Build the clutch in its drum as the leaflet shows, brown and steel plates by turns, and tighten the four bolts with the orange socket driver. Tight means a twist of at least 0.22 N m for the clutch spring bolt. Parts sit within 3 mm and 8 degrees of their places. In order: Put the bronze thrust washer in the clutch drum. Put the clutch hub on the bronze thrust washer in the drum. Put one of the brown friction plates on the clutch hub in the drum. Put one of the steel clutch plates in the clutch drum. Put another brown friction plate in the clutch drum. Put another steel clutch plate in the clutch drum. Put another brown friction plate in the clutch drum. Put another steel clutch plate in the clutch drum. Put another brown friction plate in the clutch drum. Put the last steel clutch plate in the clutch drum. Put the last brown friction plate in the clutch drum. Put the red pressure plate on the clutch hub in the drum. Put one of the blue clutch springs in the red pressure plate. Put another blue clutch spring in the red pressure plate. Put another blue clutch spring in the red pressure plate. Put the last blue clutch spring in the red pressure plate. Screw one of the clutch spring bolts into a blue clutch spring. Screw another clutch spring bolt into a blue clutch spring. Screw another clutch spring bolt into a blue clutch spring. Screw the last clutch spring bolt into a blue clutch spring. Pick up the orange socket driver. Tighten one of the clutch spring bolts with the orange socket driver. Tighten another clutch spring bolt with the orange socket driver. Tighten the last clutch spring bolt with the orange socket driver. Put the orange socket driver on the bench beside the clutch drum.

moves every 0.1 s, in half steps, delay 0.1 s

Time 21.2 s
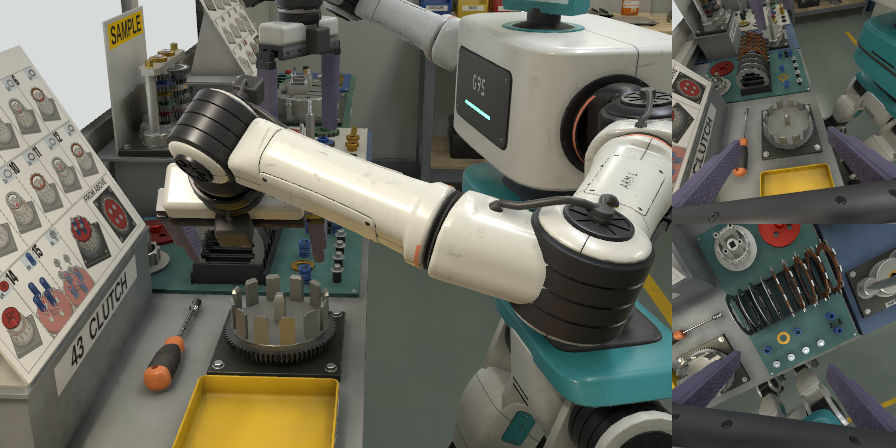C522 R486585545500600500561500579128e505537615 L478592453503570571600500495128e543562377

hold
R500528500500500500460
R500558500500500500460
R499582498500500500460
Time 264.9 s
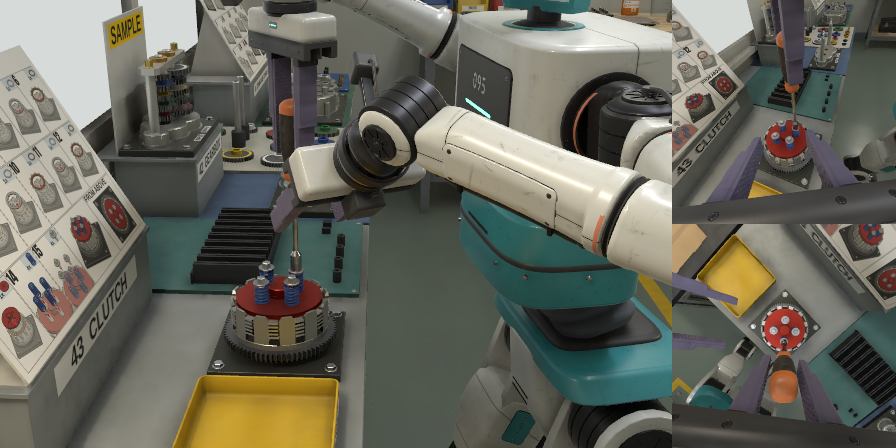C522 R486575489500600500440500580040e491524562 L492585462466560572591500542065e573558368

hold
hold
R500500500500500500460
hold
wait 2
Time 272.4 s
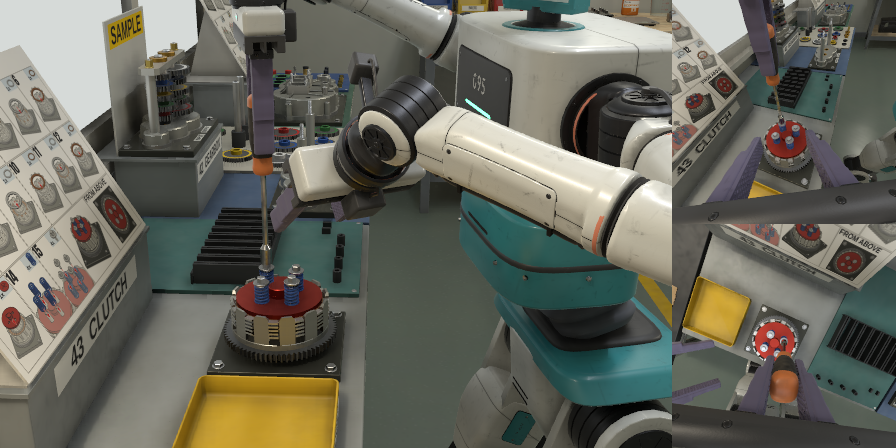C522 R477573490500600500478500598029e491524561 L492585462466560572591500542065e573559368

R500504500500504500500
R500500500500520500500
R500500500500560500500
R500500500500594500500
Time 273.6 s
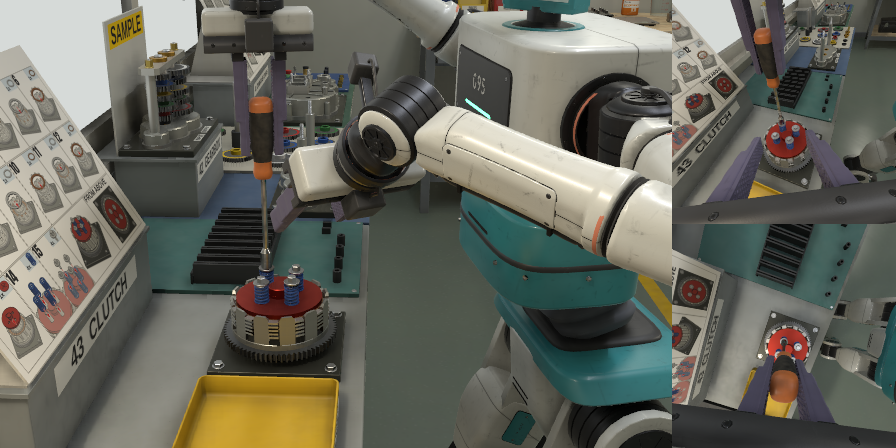C522 R476574490500600500600500504029e496516562 L492585462466560572591500542065e573559368

R498500501500608500500
R500500500501606502500
R500500500501606502500
R500500500501608502500e523472493
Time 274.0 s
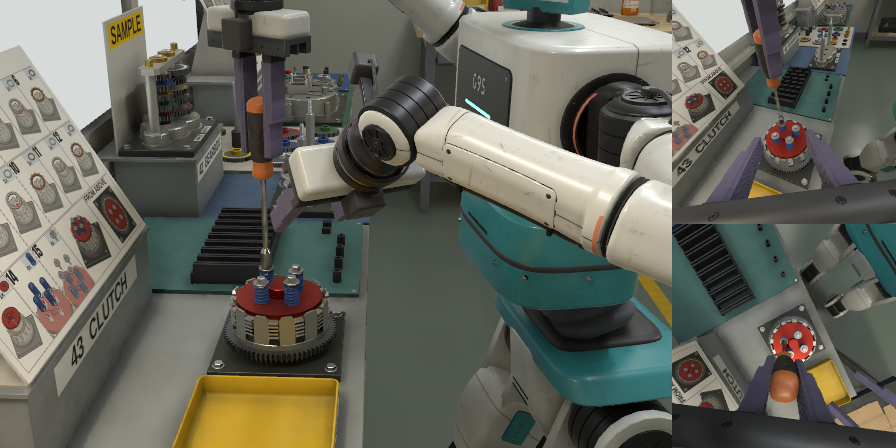C522 R476574490500600500571500430029e500510561 L492585462466560572591500542065e573559368

R498500501501608502500
R500500500501608502500
R501500502501608502500e529474488
R500500503501608502500
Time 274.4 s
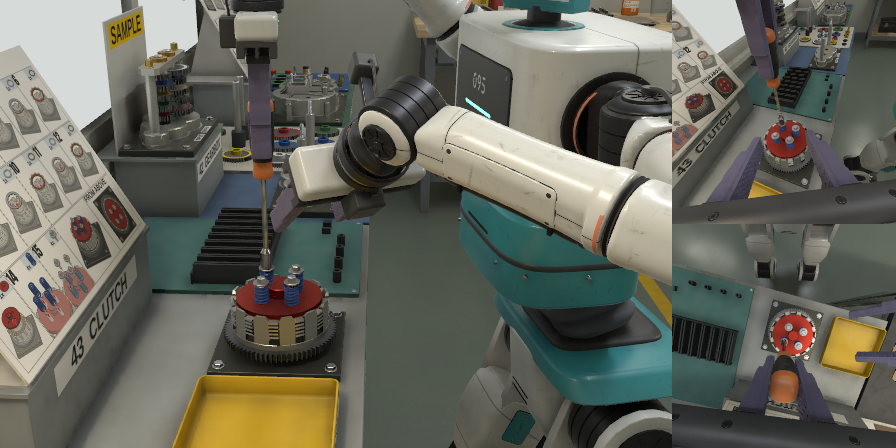C522 R476574490500600500496500400029e504505560 L492585462466560572591500542065e573558368

R500500500501608502500
R500500500501608502500e533474480
R500500500501606502500
R500500500501600502500e519486486
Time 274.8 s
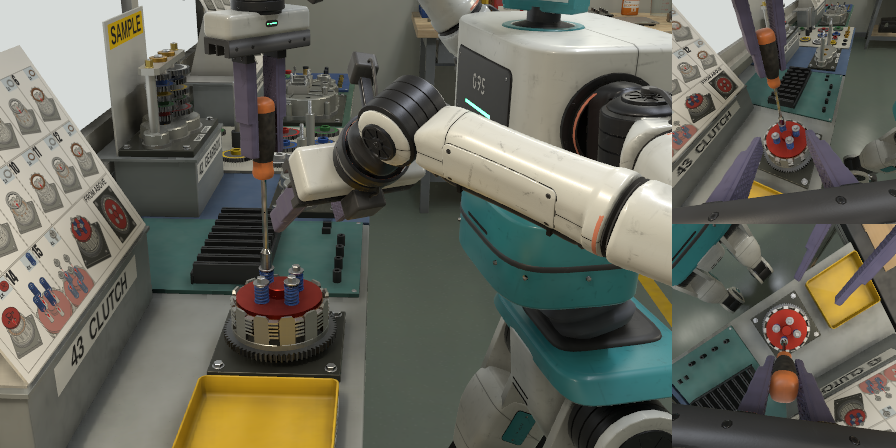C522 R476574490500600500424500435029e511499556 L492585462466560572591500542065e573559368

R498500501501584502500
R498500501500562500500
R498500501501540502500
R500500500500522500511
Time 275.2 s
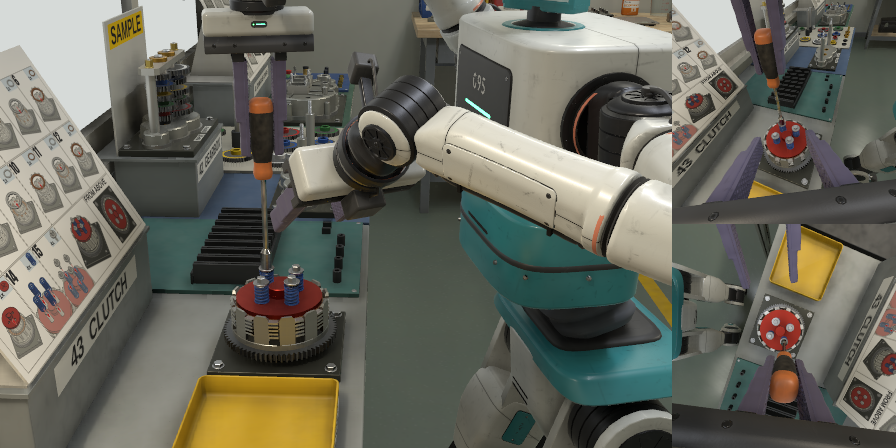C522 R476574490500600500401500486029e514497554 L492585462466560572591500542065e573558368

hold
R500500500500502500500
hold
hold
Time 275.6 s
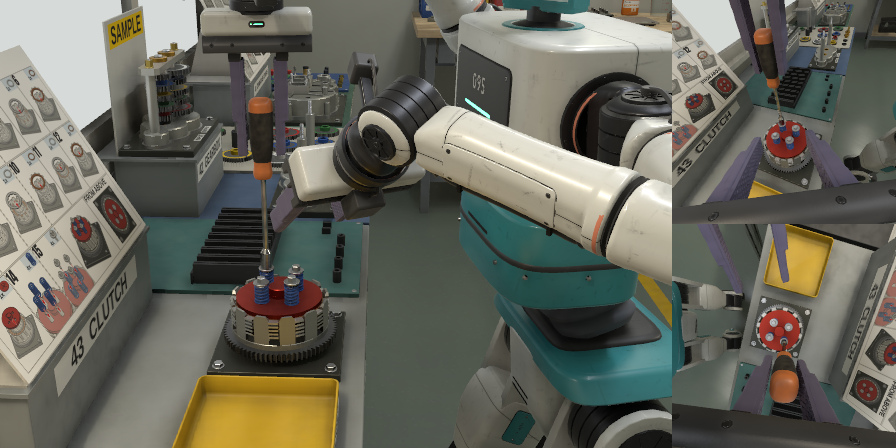C522 R476574490500600500400500493040e515496553 L492585462466560572591500542065e573558368

hold
R500500500500486500500
R502500499500442500500
R502500499500402500500
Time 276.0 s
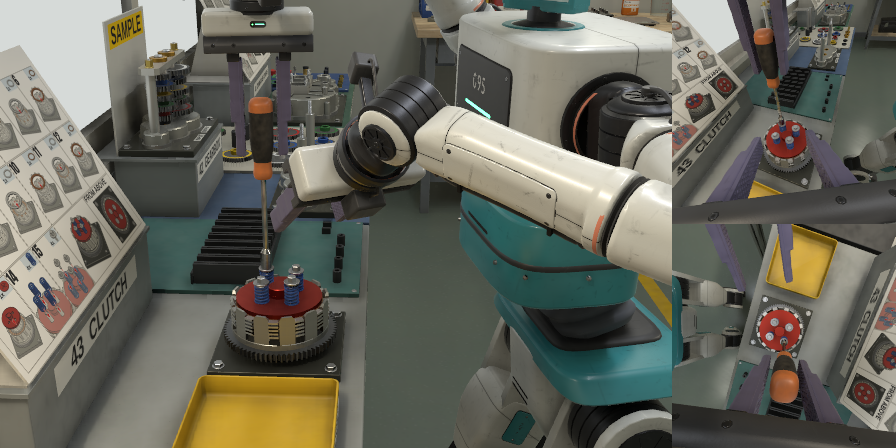C522 R477574490500600500402500483040e515496553 L492585462466560572591500542065e573558368

R500500500500388500500
R500500500500386500500
R500500500500386500500
R500500500500386500500
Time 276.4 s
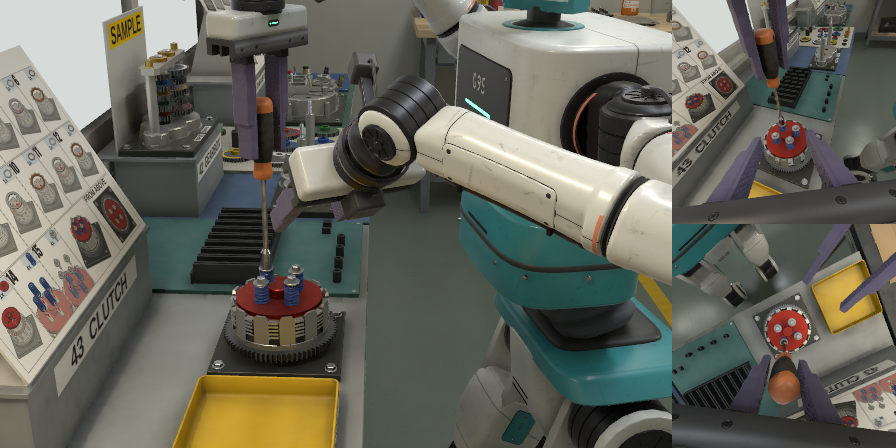C522 R477574490500600500448500415040e508502558 L492585462466560572591500542065e573558368

R500500500500386500500e478524511
R500500500500386500500
R500500500500386500500
R500500500500386500500
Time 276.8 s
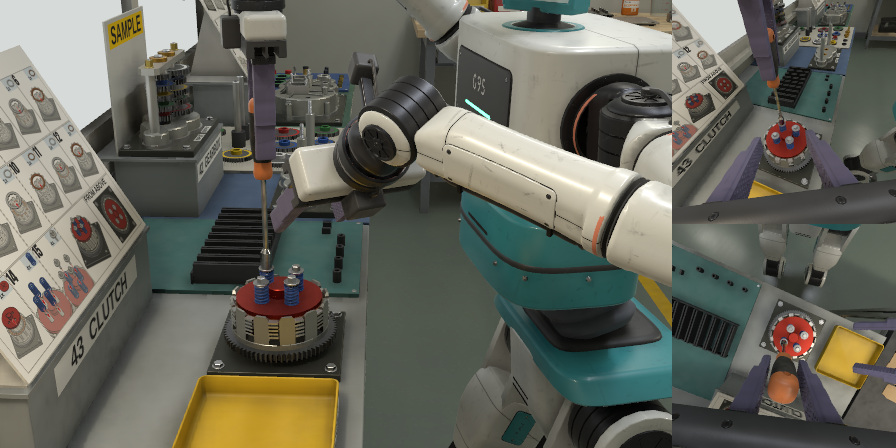C522 R477574490500600500532500405040e502507560 L492585462466560572591500542065e573559368

R500502500500386500500
R500502500500388500500e483522504
R500500500500388500500
R500500500500386500500
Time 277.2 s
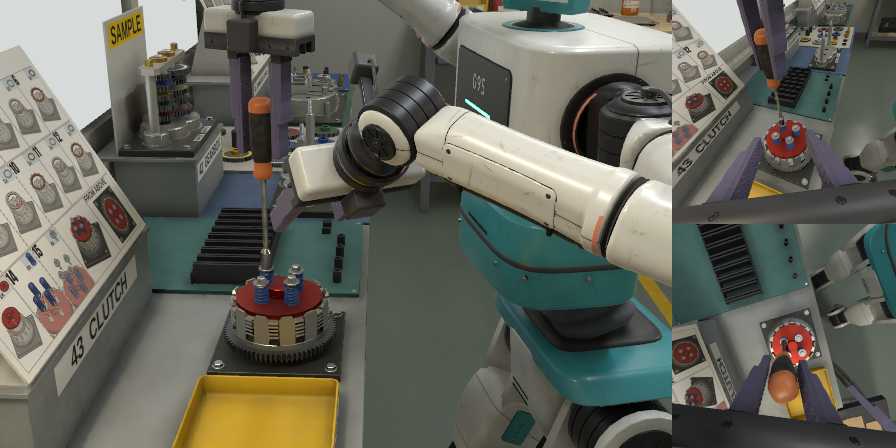C522 R477574490500600500593500463040e497513562 L492585462466560572591500542065e573559368

R500500500500386500500
R500500500500386500500
R500500500500386500500e487520498
R500502500500386500500
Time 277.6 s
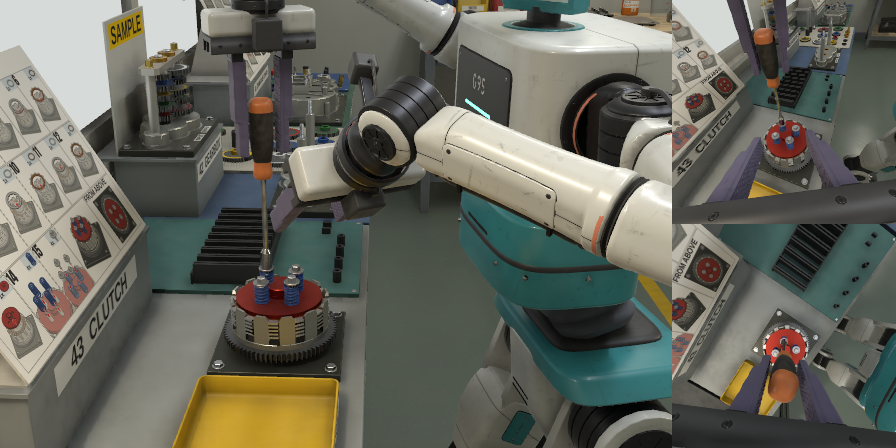C522 R477574490500600499588500548040e493519562 L492585462466560572591500542065e573559368

R500500500500386500500
R501500502502386499500
R500500500501386502500e492516494
R500502500501386502500e499504498
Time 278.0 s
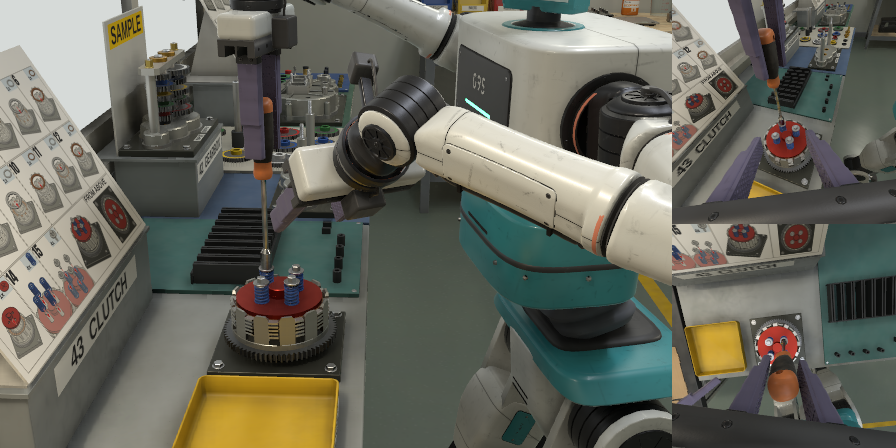C522 R477574490501600500520500598040e491524562 L492585462466560572591500542065e573558368

R501500502500386500500e502498499
R500500500500400500500
R500500500500444500500
R500500500502482499500
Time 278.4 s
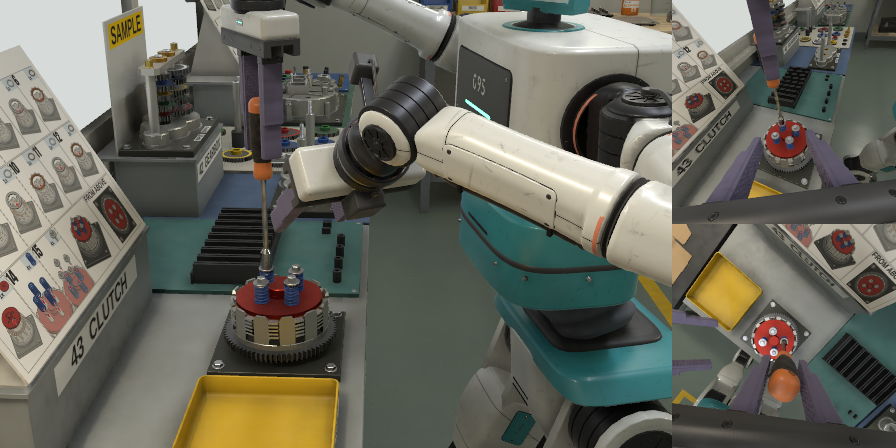C522 R477574490500600500446500584040e490526561 L492585462466560572591500542065e573559368

hold
hold
R500500500500502500460
hold
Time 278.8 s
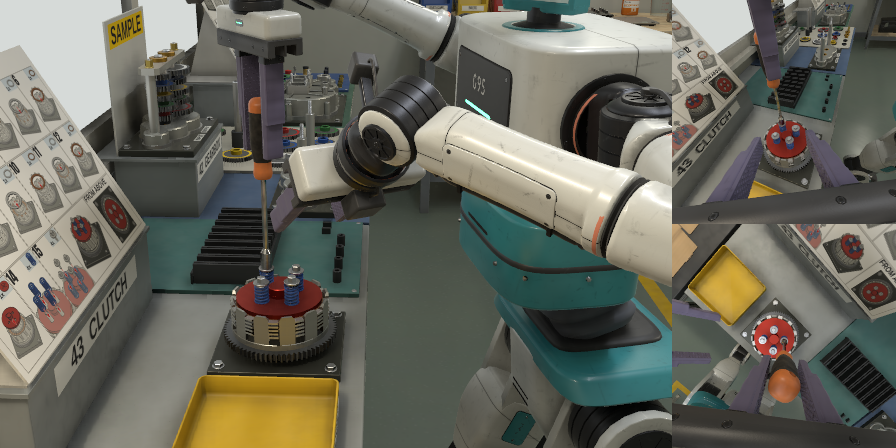C522 R477574490501600500444500583040e490526561 L492585462466560572591500542065e573559368

hold
hold
hold
hold
R500500500500514500500
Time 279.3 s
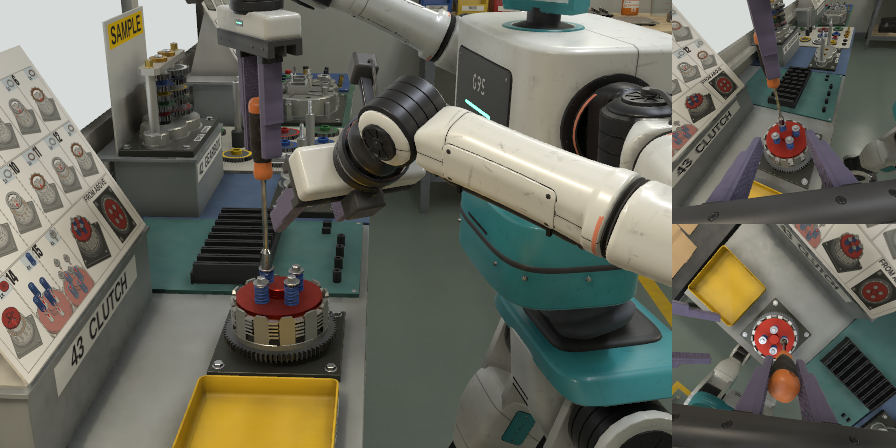C522 R477574490501600500444500583033e490526561 L492585462466560572591500542065e573559368

R500500500500560500500
R500500500500600500500e510476505
R500500500501614502500
R500500500501616502500
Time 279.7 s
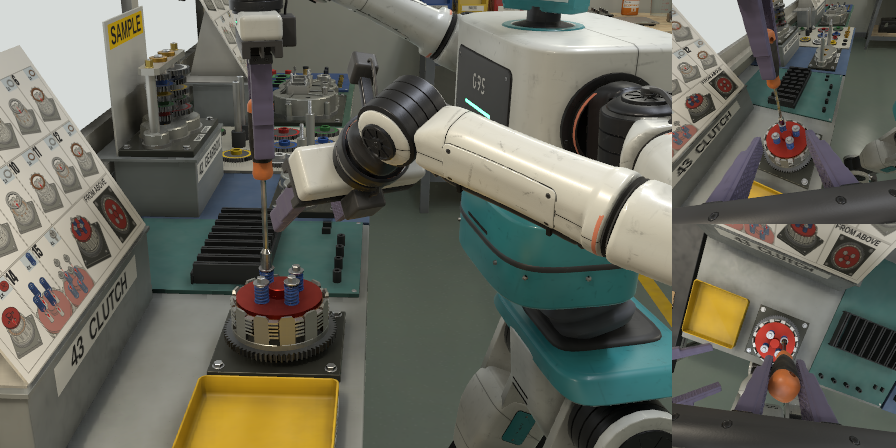C522 R477574490501600500493500600033e491524561 L492585462466560572591500542065e573558368

R500500500501618502500
R500500500500618500500e517474501
R500500503500618500500
R501500502500618500500
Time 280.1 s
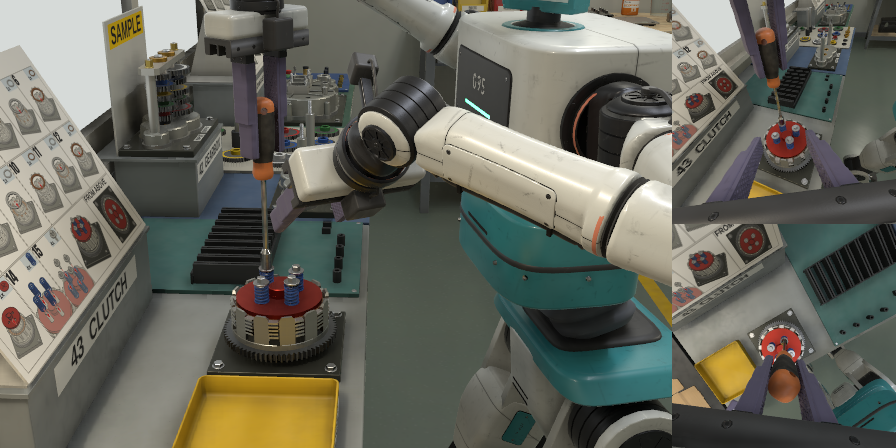C522 R477574490500600499574500567033e494518562 L492585462466560572591500542065e573559368

R500500500502618499500
R500500500502616499500e520470493
R501500502502616499500
R503500500502618499500
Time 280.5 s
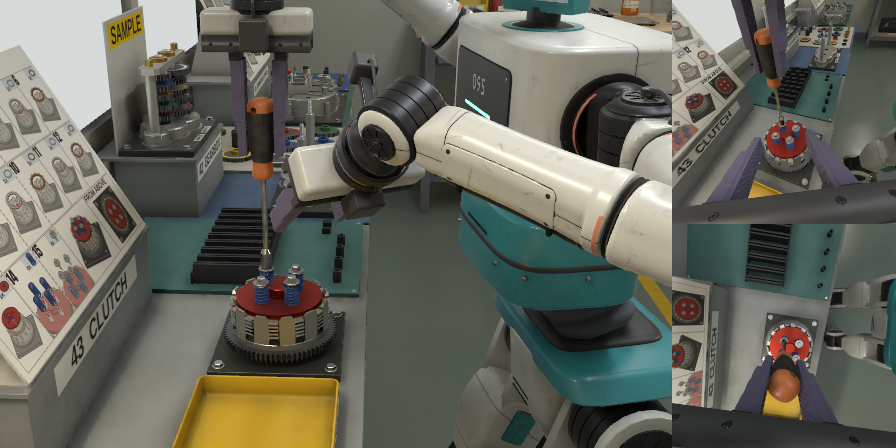C522 R476574490500600499599500484033e498513562 L492585462466560572591500542065e573559368

R503500500502618499500
R503500500502618499500e526470488
R503500500500618497500
R503500500500616497500
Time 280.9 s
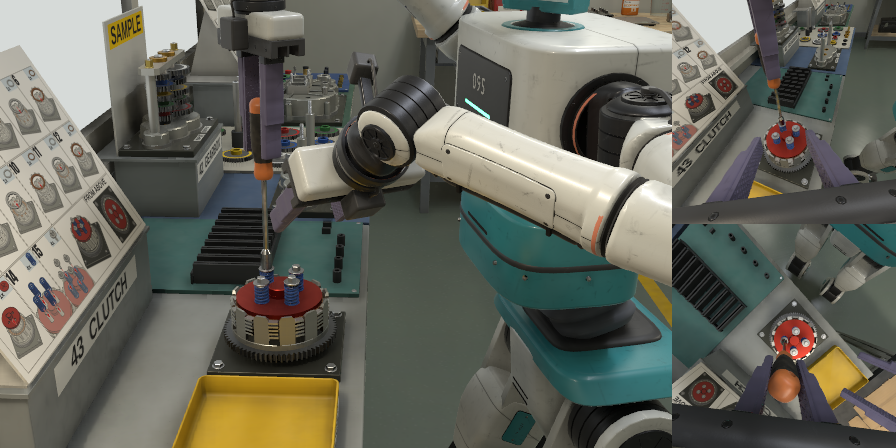C522 R476574490499600499549500413033e503507561 L492585462466560572591500542065e573559368

R503500500500616497500e530474482
R503500500500618497500
R502500499500618497500
R502500499500616497500
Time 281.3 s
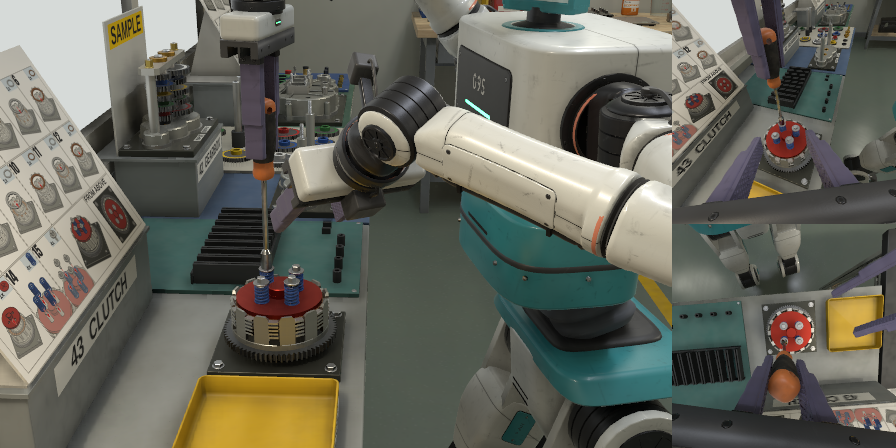C522 R476574490499600500462500407033e509501558 L492585462466560572591500542065e573559368

R502500499500618500500
R503500497500610500500e516488488
R502500499500588500500e496502501
R500500500499562498500
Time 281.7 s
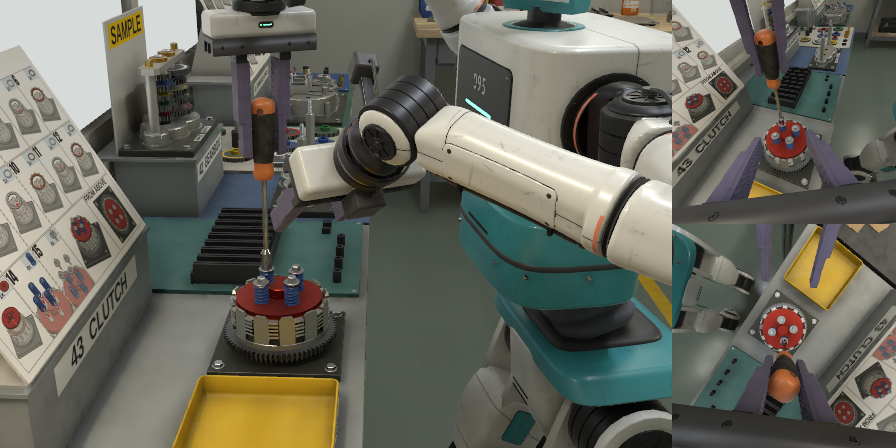C522 R477575490499600501406499466033e515497553 L492585462466560572591500542065e573559368

R500500500499540498500
R502500499499522498510
R502500499500508500507
hold
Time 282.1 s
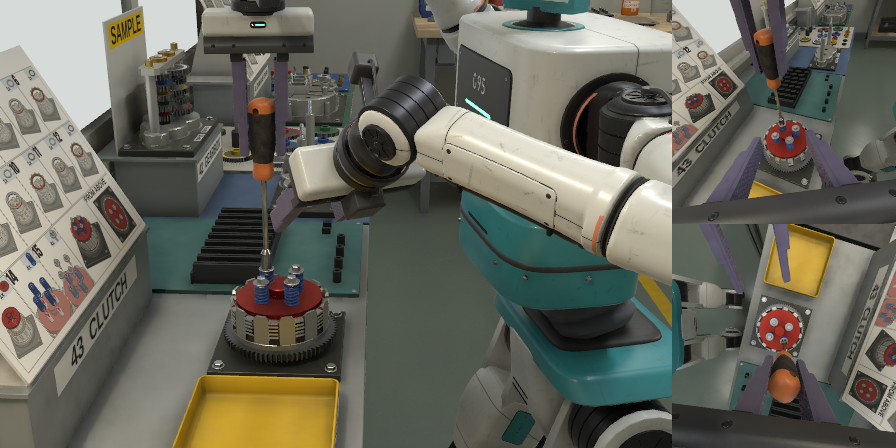C522 R477575490500600501400500493033e515497553 L492585462466560572591500542065e573558368

R500500500499500498500
hold
hold
R500500500500486500500
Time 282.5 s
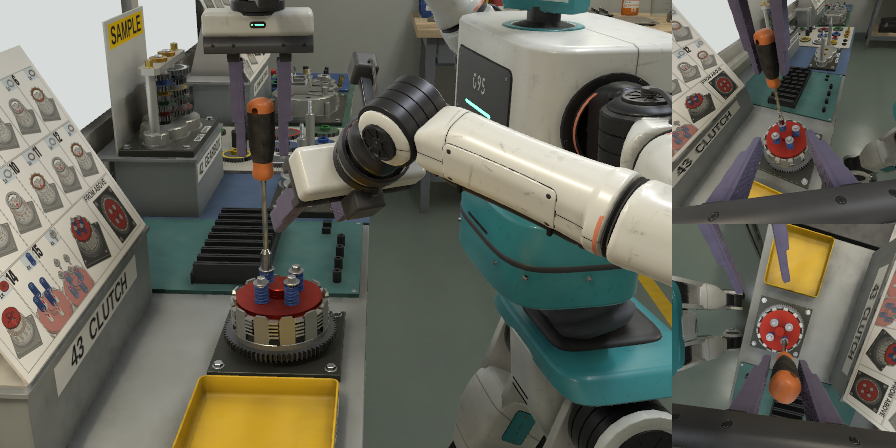C522 R477575490500600500400500493040e515497553 L492585462466560572591500542065e573558368

R500500500500442500500
R500500500500402500500
R498502501500388500500
R500502500500386500500
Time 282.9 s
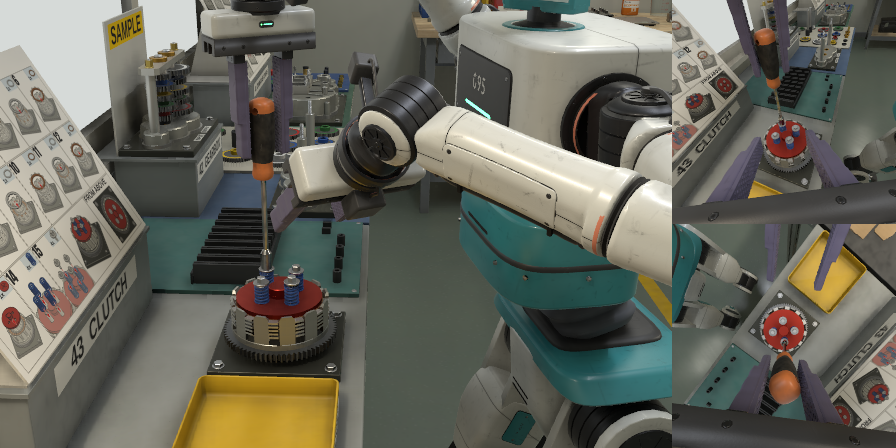C522 R477574490500600500417500445040e511499556 L492585462466560572591500542065e573558368

R500500500500386500500
R500500500500386500500e476522513
R500500500500386500500
R500500500500386500500
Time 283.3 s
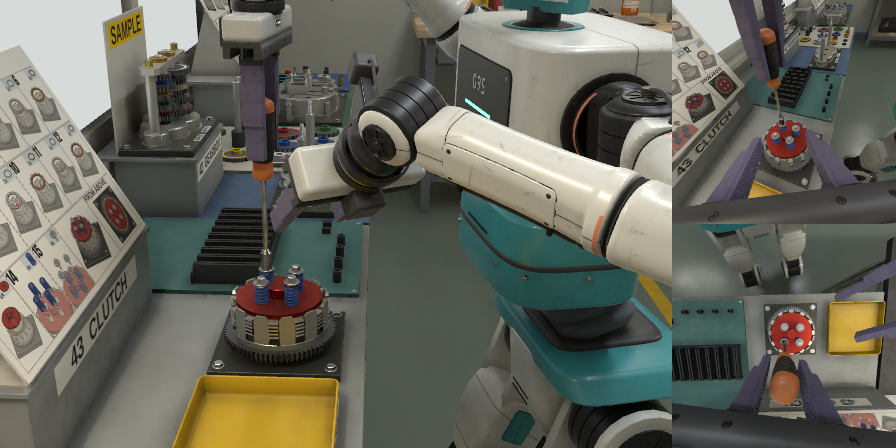C522 R477575490500600500489500401040e505505559 L492585462466560572591500542065e573559368

R500500500500386500500
R500500500500386500500
R500500500500386500500e481524506
R500500500500388500500
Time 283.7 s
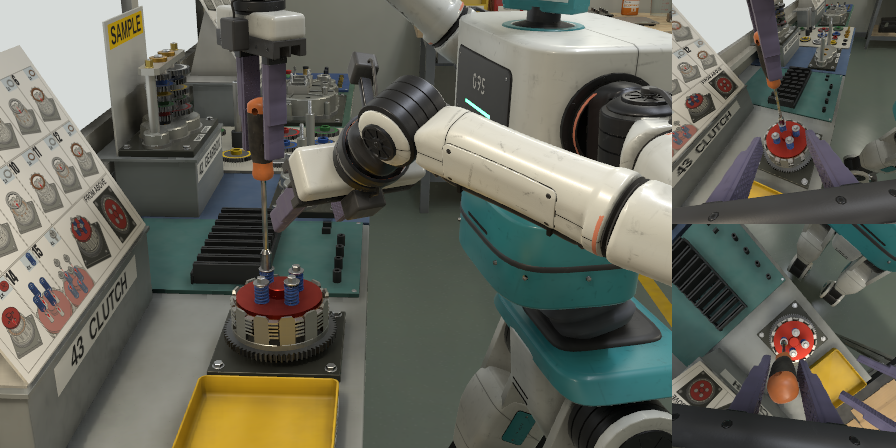C522 R477574490500600500569500428040e499511561 L492585462466560572591500542065e573559368

R500500500500388500500
R500502500500386500500
R500502500502386499500e486522499
R500500500502386499500
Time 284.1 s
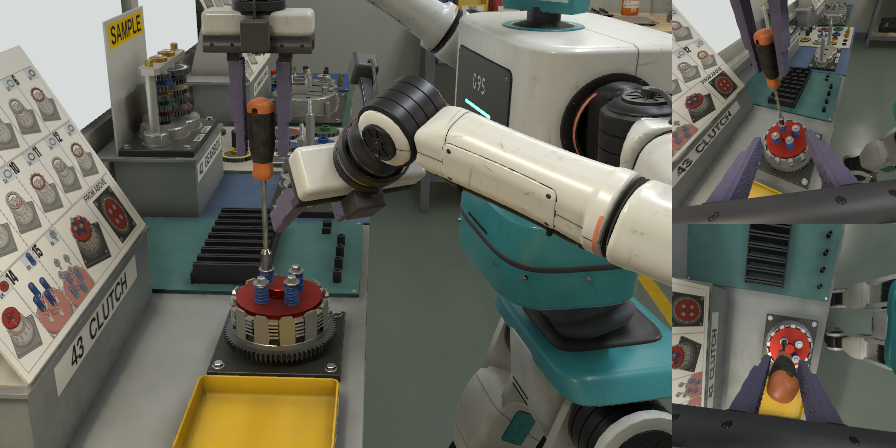C522 R477575490500600500600500506040e495517562 L492585462466560572591500542065e573559368

R502500499500386500500
R500500500500386500500
R500500500500386500500
R500500500500386500500e490518495
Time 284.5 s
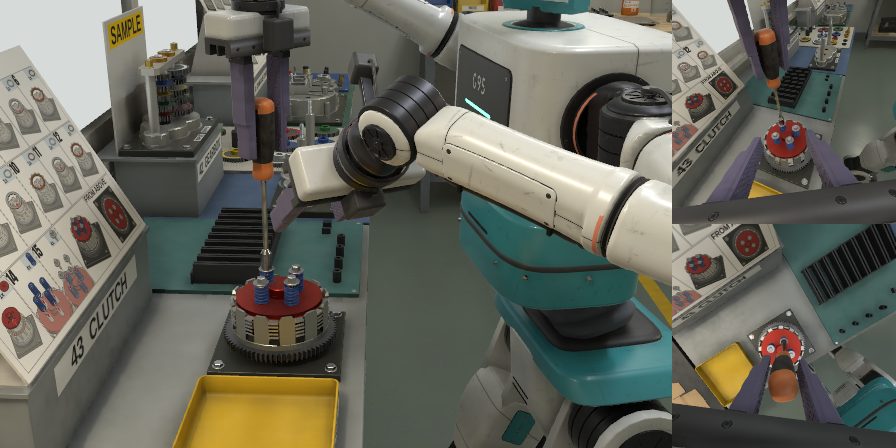C522 R477574490500600500560500580040e492522562 L492585462466560572591500542065e573558368

R500500500500386500500
R500500500500386500500e497506497
R500502500502386499500e502496496
R500500500501400502500
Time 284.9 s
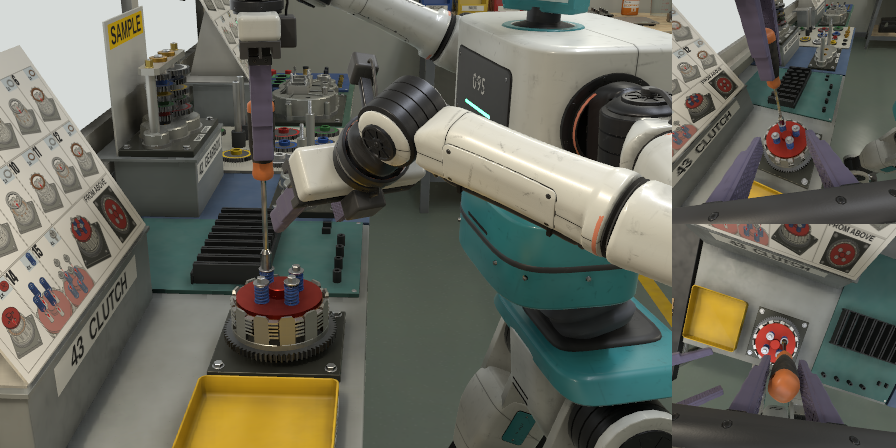C522 R477575490500600500477500597040e490525562 L492585462466560572591500542065e573559368

R500500500500444500500
R500500500500482500500
R500500500
hold
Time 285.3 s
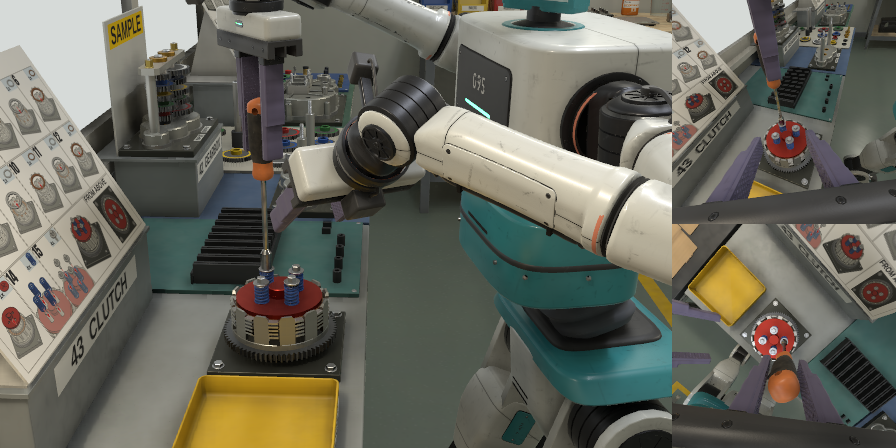C522 R477575490500600500443500582040e490526561 L492585462466560572591500542065e573558368

R500500500500502500460
hold
hold
hold
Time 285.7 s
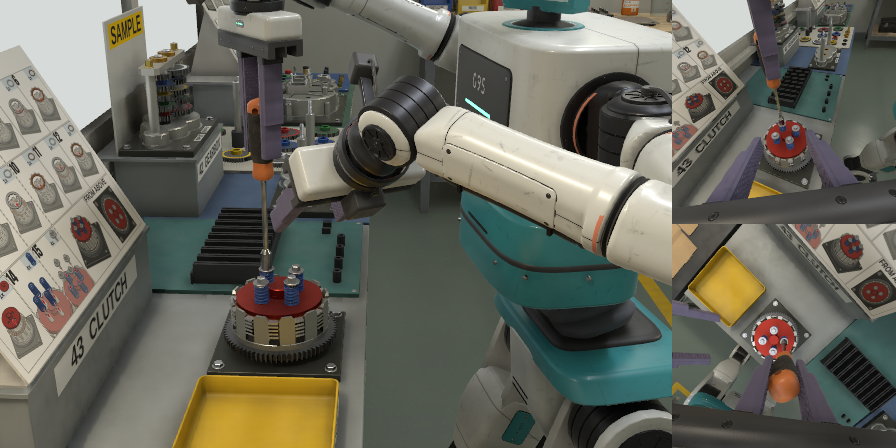C522 R477575490500600500444500583033e490526561 L492585462466560572591500542065e573558368

R500500500500514500500
R500500500500560500500
R500500500500600500500
R500500500500614500500e513476502
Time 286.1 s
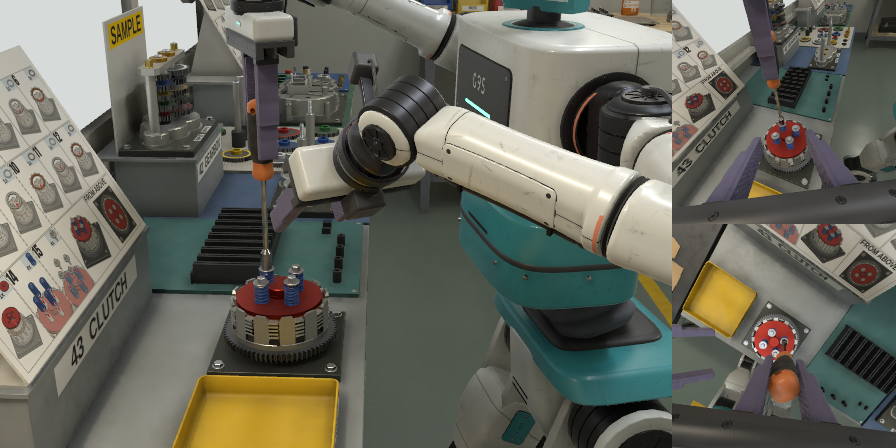C522 R477575490500600500472500596033e490525561 L492585462466560572591500542065e573558368

R500500500500616500500
R500500500500618500500
R500500500500618500500e514474501
R501500502500618500500
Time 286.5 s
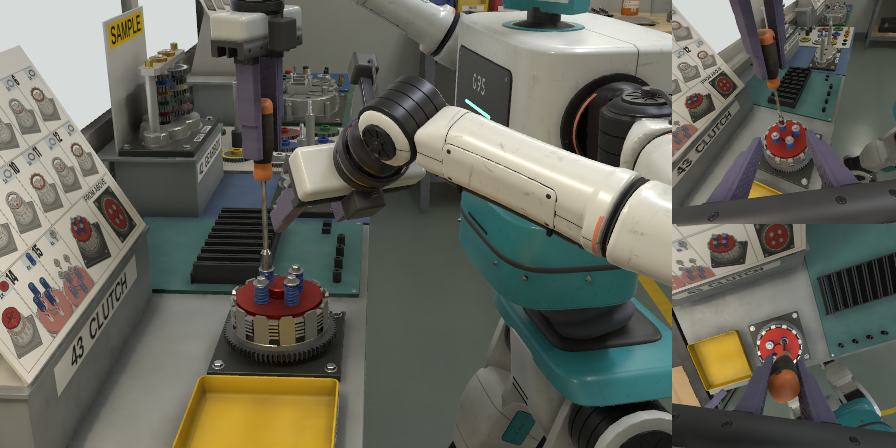C522 R477575490500600499557500582033e493520562 L492585462466560572591500542065e573559368

R501500502500618500500
R500500500502618499500e519472497
R500500500502618499500
R503500500502616499500
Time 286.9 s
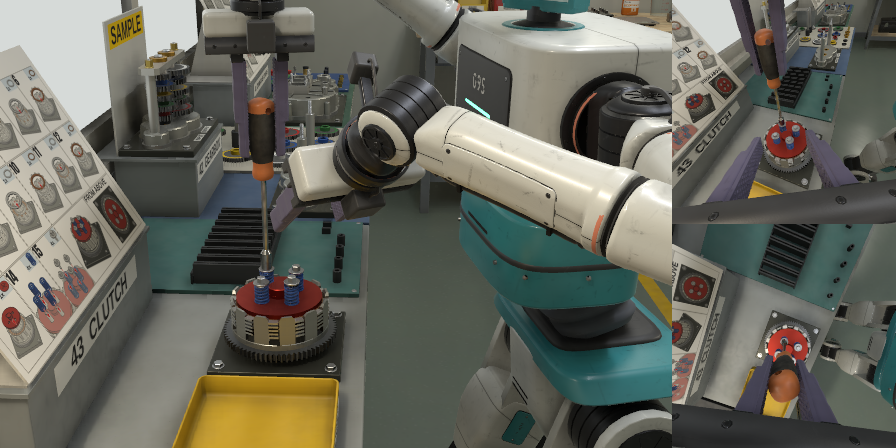C522 R476575490500600499600500506033e497514562 L492585462466560572591500542065e573558368

R503500500500616500500
R501500502500618500500e525472492
R500500500500618497500
R500500500500618497500
